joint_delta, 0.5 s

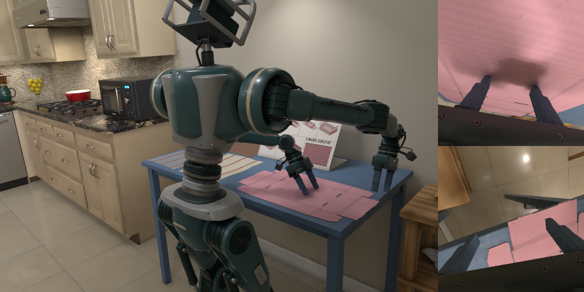R joints 74 33 -98 45 96 -88 -79, 516 -344 850, -34 0 -94, -94 0 34, 110. L joints 52 11 -81 78 68 -54 -29, 424 -112 818, 0 -54 -84, 100 0 0, 65. Torso joints 454. Base. Camera -673 -778 1374, 65 70 -28, 72 -69 -7

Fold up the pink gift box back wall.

R496491502464499495473500 L498410485425478507525500 B500500500
